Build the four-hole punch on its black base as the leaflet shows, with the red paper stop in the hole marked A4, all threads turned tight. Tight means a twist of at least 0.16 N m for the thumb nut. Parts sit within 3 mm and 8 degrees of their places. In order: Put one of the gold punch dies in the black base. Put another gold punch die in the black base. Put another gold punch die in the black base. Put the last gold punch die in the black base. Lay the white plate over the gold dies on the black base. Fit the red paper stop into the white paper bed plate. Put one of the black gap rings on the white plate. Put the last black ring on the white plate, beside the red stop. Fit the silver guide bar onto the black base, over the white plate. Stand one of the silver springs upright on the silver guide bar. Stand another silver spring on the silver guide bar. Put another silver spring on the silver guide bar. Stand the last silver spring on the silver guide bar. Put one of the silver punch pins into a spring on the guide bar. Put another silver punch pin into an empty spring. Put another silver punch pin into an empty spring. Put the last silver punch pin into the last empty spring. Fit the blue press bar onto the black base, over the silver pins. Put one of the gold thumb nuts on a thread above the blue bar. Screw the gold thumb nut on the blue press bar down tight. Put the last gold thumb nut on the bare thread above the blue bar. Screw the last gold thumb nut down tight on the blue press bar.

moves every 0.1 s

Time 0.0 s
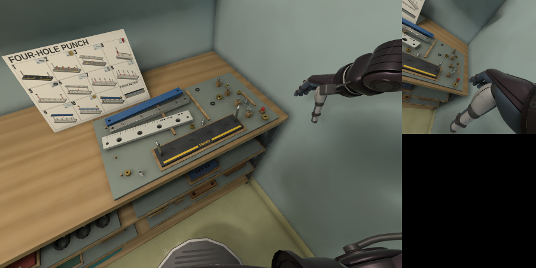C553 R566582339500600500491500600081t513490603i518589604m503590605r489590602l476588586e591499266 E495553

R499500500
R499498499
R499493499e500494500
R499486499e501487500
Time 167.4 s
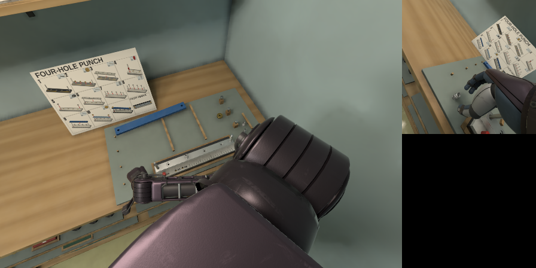C560 R437670296500600500430500571032t513517604i520561605m505561605r492534555l482533550e522622282 E452560

R493508500e493498508
R498503500
hold
hold
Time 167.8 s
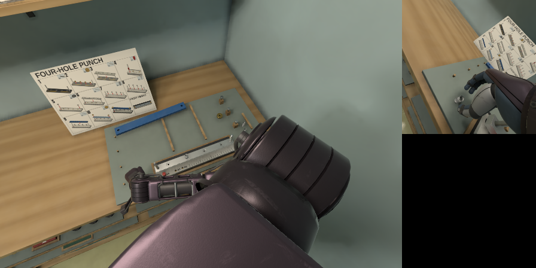C560 R435673296500600500429500571032t513517604i520561605m505561605r492534555l482533550e520622285 E452560

R499507500t500505500i500495500m500495500
R499513500t500511500i500489500m500489500
R499516500t500511500i500489500
R499513499t500503500i499499500m500499500
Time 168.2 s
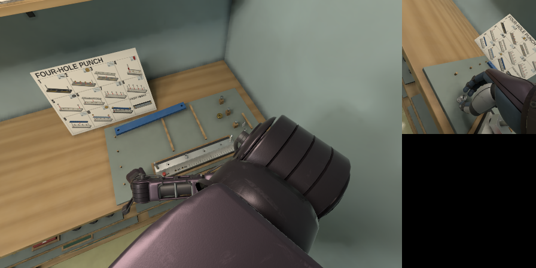C560 R435676296500600500429500571015t513525604i520553605m505552605r492534555l482533550e519622284 E452560

R499508499t500507498i499497499m500498499r500500498l500500499
R499504499t500499500i500499500m500499500r499500500l500500501
R500502500t500504499i500495499m500496499r500500499l500500499
Rt501507498i499495499m500495499r500500498l500500498
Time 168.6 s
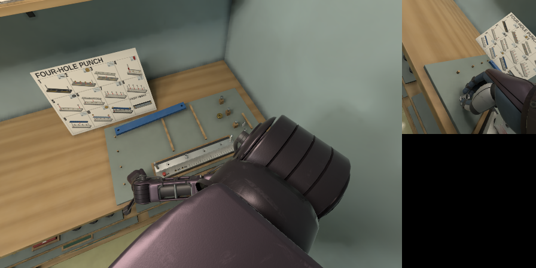C560 R435679296500600500429500571011t513528604i520551605m505551605r491534555l482533550e519622283 E452560

Rt501510497i499494498m500494498l501500498
Rr500500498l501501498
Rt500509497r500500498l501501498
Rr500500498
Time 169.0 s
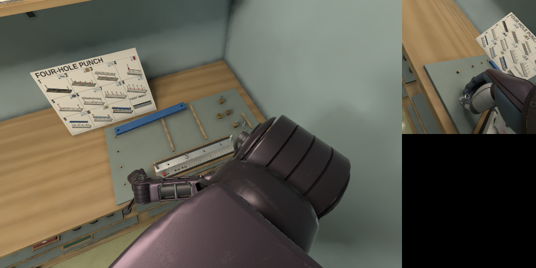C560 R435679296500600500429500571007t513530603i520548604m506549604r492534552l483533547e519622284 E452560

Rm499495498r500500498l500500498
Ri499495499r500500498l500500498
hold
R499499499r500500498l500500498
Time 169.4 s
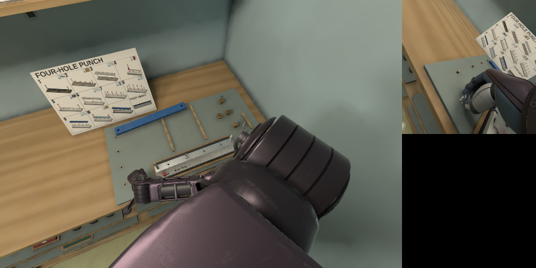C560 R435679296500600500429500571006t513530603i520548605m505549604r492534550l482534545e519622284 E452560

R499496499
R500489499
R501480499
R508470500t501509497m500494498r500501499l500501499
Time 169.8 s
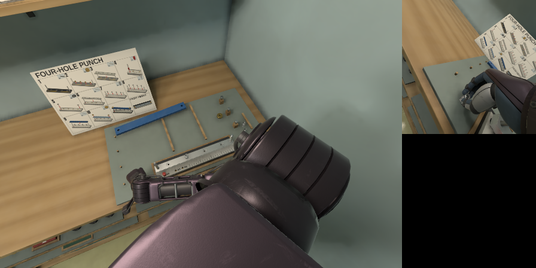C560 R435676296500600500429500571006t513530603i520548605m505549604r492534548l482534544e520622284 E452560

R519462500
R533460501e533495511
R542464504e541492514
R544468512i499495498r500501499l500501500e543488518
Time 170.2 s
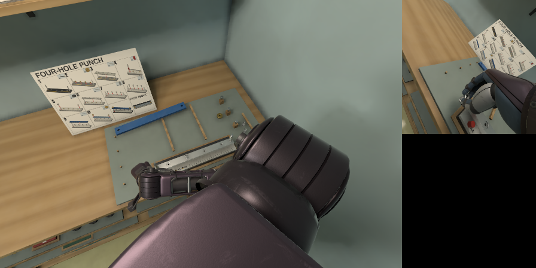C560 R444662297500600500429499571006t513530603i520548605m505549605r492534548l482535543e531621288 E452560

R540470523e539484523
R533475535e534480529
R525486543e527478532
R516504539
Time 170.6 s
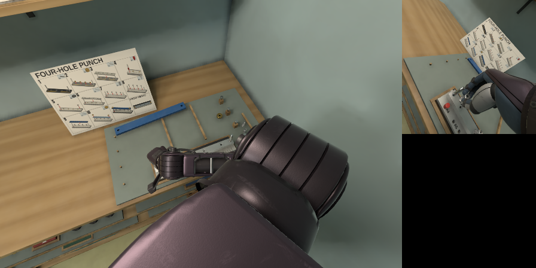C560 R460651309500600500429500571006t513530603i519548605m505549605r492535547l482535543e544614298 E452560

R509526525
R503536509
R500531501
R499520499
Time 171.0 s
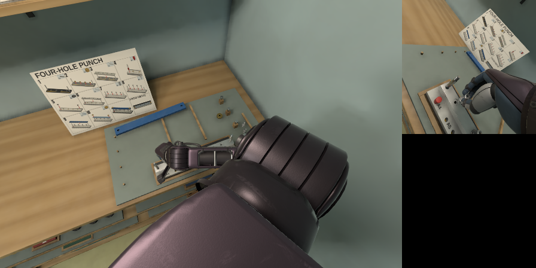C560 R462660315500600500429500571006t513530603i519548605m505549605r492535547l482535543e547612298 E452560

R500512499
R500507500
hold
hold
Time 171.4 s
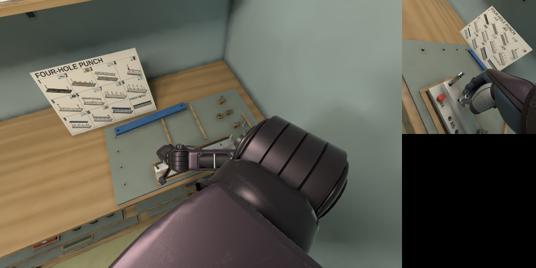C560 R463665315500600500429500571006t513530603i519548605m505549605r492535547l482535543e547613297 E452560

hold
R499501499501500500500
R499503499502500501500t500510497m500494497r499501500
R499505499502500501500
R499505499
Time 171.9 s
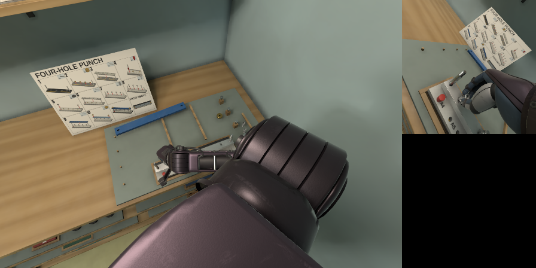C560 R462666315499600502429498571006t513530603i519547605m505549605r491536547l482535543e547613296 E452560

R499504499
R499503499
hold
hold
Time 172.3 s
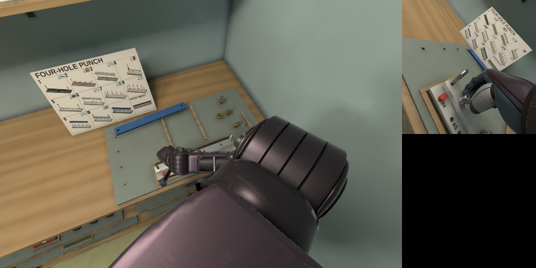C560 R462667315499600502429498571006t513530603i519547605m505549605r491536547l482535543e546613296 E452560

Rt500509497i500496499
hold
hold
Rt500505499i499498499m500497499
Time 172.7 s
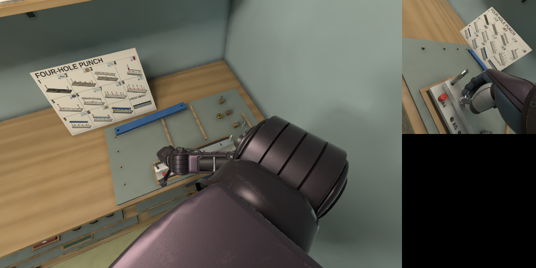C560 R462667315499600502429498571006t513530603i520547605m505549605r491536547l482535543e546613296 E452560

Rt501500500i499500500m500499500
Rt500498500i500503500m500502500
Rt500496500i500505500m500504500
Rt500489500i501513500m500512500r500500501l500500501
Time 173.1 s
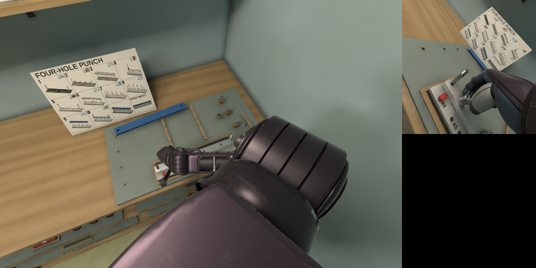C560 R462667315499600502429498571011t513527604i520550605m505551605r491536547l482535543e546613296 E452560

Rt500489500i500512500m500512500r501497503l501498504
Rt500493500m500508500r500499504l500499503
Rr500499503l501498504
Rr500500505l500500503
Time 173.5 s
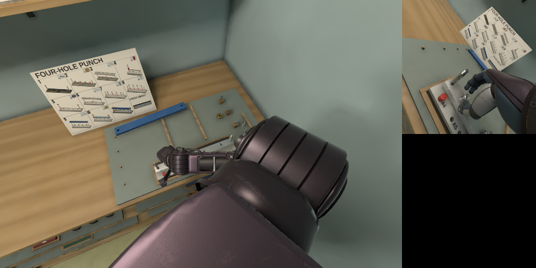C560 R462667315499600502429498571032t513517604i520561605m505562605r491534551l482534546e546613296 E452560

Rl500500501
Rr500500504l500500501
R499498500l500500501
R503494502r500500501
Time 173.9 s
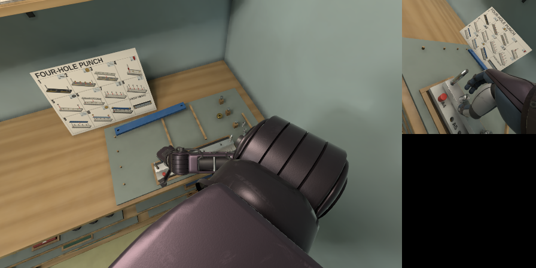C560 R462667315499600502429498571032t513517604i520562605m505562605r492534555l482534548e546613296 E452560

R510489505
R523487511501502499500
R536487518501504499500
R546488524501505499500e538470515
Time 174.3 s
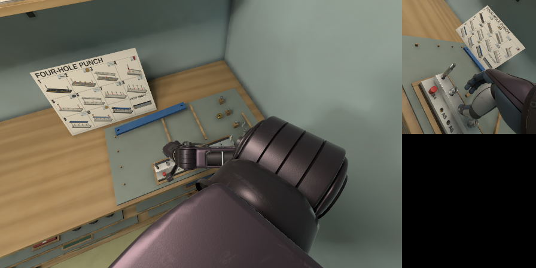C560 R471663320500600503431498572032t513517604i520562605m505562605r492534556l482534549e554609299 E452560

R549489526501505499500e539464517
R549490525501506498500
R549491525500506498500
R548491525500506498500
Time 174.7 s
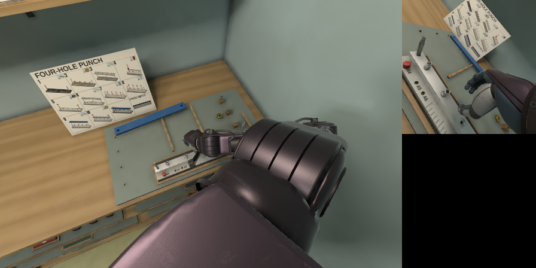C560 R487659328501600504436498577032t513517604i520562605m505562605r492534556l482534549e568594304 E452560

R549491526501506498500
R549491526501506498500
R550491526501506498500
R548490526501506498500e517456507
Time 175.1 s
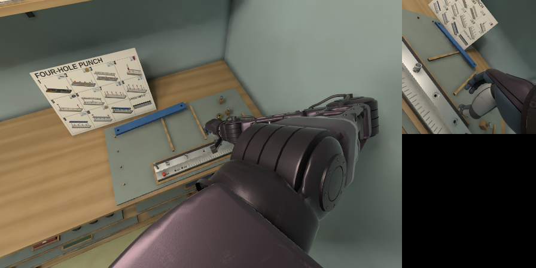C560 R510655340504600504443499582032t513517604i520562605m505562605r492534556l482534549e578577308 E452560

R548490525501505498500e514462502
R548491525501505497500e516473490
R549491525501506497500e518490474
R550492526501507498500e517503465
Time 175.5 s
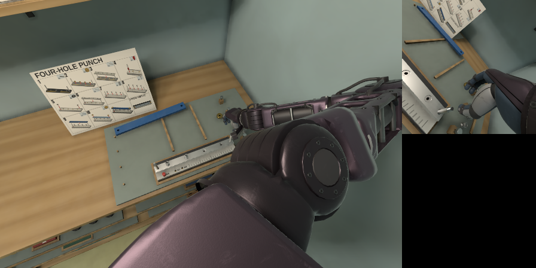C560 R528651350507600505449499586032t513517604i520562605m505562605r492534556l482534549e585566305 E452560

R551494526501506498500e513508467
R544507523501506498500e505517476
R532527517501506497500e496527488
R518543510501506498500e488537495
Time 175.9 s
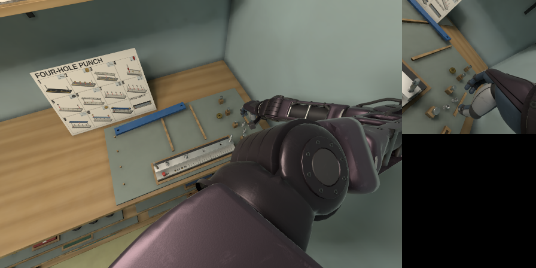C560 R546654360509599505456500590032t513517604i520562605m505562605r492534556l482534549e587571295 E452560

R507548505501505498500e483541496
R500542501501504498500
R497531499
R498518499
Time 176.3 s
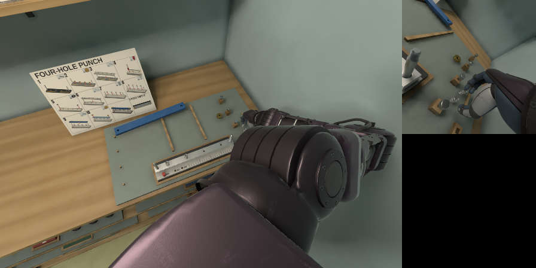C560 R548671361511599505461500592032t513517604i520562605m505562605r492534556l482534549e581585293 E452560

R499508499
hold
hold
hold
R498505499t500505500i500496500m500495500l501499501
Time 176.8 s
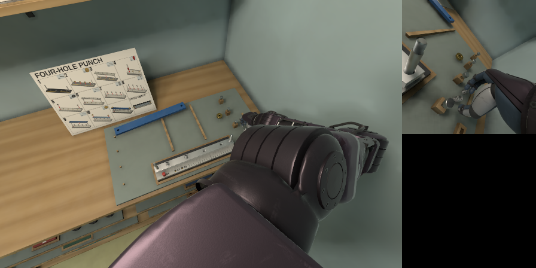C560 R548673361511599505461500592032t513517604i520562605m505562605r492534556l482534549e580587293 E452560

R498511499t500511500i500489500m500489500
R498514499m500489500
R498512500t500501500i499500500m500499500
R499507500t501505499i499499500m500498499r500500499l500500499
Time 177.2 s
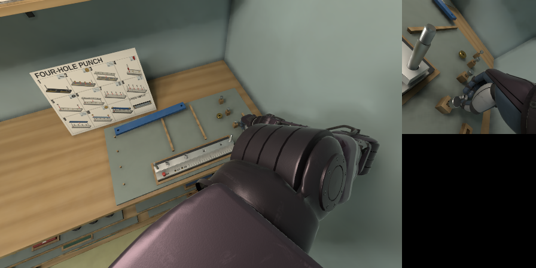C560 R548677361511599505461500592013t513527604i520553605m505552605r492534556l482533550e578590293 E452560

R499504500t500502500i500497500m500498500r500499500l500500501
Rt500502500i501496500r500499500l500500501
Rt500498501i501500500m500501500r500500501l500500501
Rt500503499i500499499m500498499r500501499l500500499
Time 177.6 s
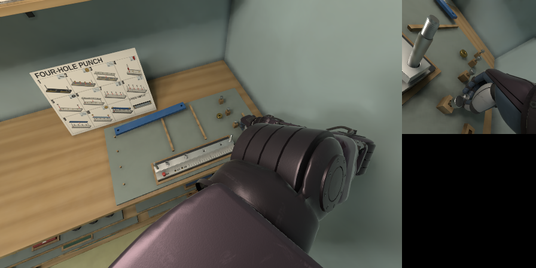C560 R548678361511599505461500592011t513528604i520551605m505551605r492533556l482533550e577591293 E452560

Rt501509497i499496499m500496498r500500498l500500498
Rt501513496i499494498m500494498r500500497l501500498
Rt501510497l501500498
Rm500495498r500500498l501500498
